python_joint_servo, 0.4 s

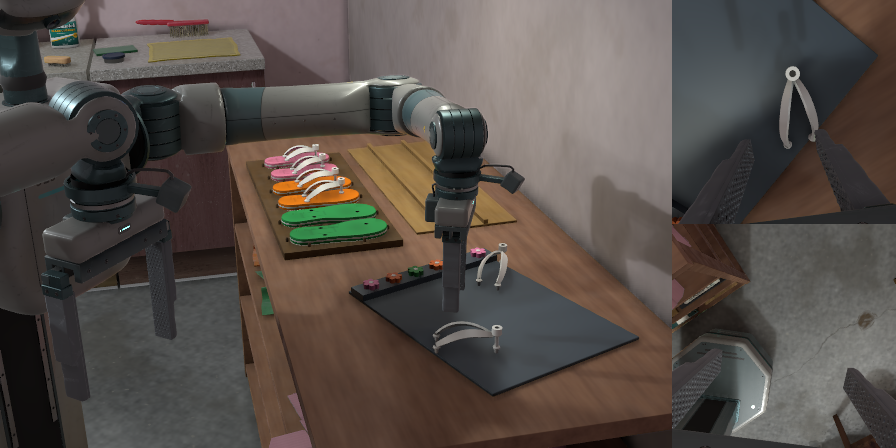R joints 120 56 -96 120 -66 98 -115, 474 -292 250, 0 0 -100, 0 -100 0, 128. L joints 88 47 -81 100 -90 98 -111, 614 284 95, -1 0 -100, 27 -96 -1, 65. Torso joints 623. Base. Camera 1112 -925 753, -47 80 -38, 87 49 -3
right.servo_j([2.101, 0.983, -1.676, 2.095, -1.149, 1.714, -2.015])
right.gripper.move(0.128)
left.servo_j([1.529, 0.821, -1.406, 1.752, -1.574, 1.712, -1.941])
left.gripper.move(0.065)
torso.move(0.623)
base.move(0.000, 0.000, 0.000)

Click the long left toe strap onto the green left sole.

right.servo_j([2.101, 0.984, -1.676, 2.096, -1.148, 1.714, -2.014])
left.servo_j([1.509, 0.774, -1.415, 1.702, -1.605, 1.686, -1.956])
